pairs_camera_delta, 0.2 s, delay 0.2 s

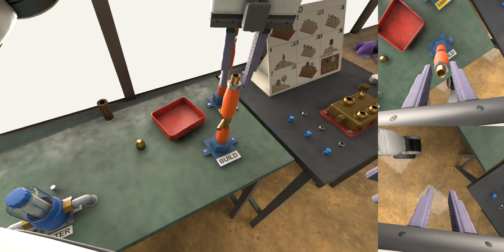R 304 95 291, 0 64 77, 34 -72 60, 30. L 99 -97 403, 0 64 77, 100 4 -3, 37. Base. Head 12 50. Camera 503, 0 -64 -77

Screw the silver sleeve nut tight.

R: position x=+0 y=+0 z=+0 | L: position x=+0 y=+0 z=+0 rotation rx=+0.0 ry=-32.7 rz=-38.9 | base forward=+0 left=+0 turn_left=+0.0
